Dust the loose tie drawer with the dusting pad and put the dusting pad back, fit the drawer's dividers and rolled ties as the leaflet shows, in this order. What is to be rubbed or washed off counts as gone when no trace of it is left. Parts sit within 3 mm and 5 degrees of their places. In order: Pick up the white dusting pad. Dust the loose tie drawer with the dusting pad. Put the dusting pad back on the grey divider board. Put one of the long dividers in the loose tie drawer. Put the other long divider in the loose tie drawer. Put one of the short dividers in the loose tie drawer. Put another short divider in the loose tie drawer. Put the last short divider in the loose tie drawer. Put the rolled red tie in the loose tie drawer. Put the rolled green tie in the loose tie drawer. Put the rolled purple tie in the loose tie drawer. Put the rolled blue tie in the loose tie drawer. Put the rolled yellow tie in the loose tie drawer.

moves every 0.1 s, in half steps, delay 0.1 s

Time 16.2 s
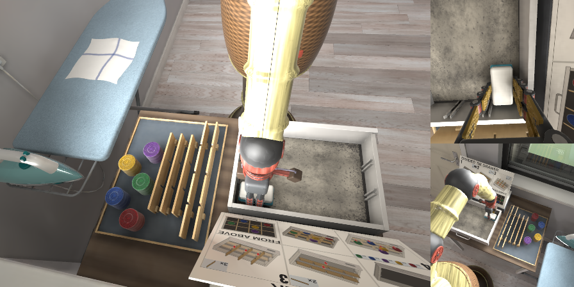C561 R510670301500600500481500402049e522509354

R501502502
hold
hold
R506496502
R530500498500498500500
R558502494
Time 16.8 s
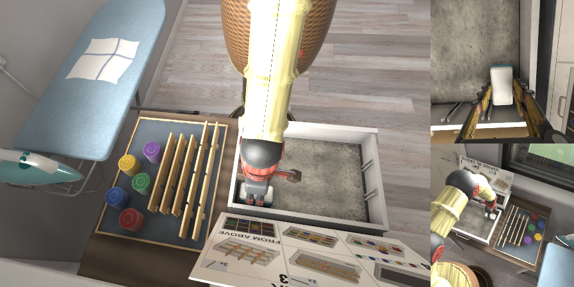C561 R510671301500600500481500402049e522511354

R589504488
R608504486
R620504483
R622504483
R622504483
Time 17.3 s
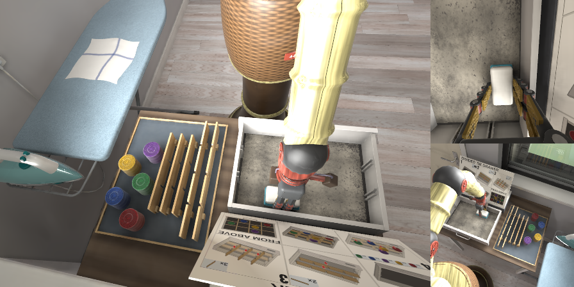C561 R531671297499600500482500402049e536511351

R620504483
R619504485
R617504486
R601504488502500501500
R581504494
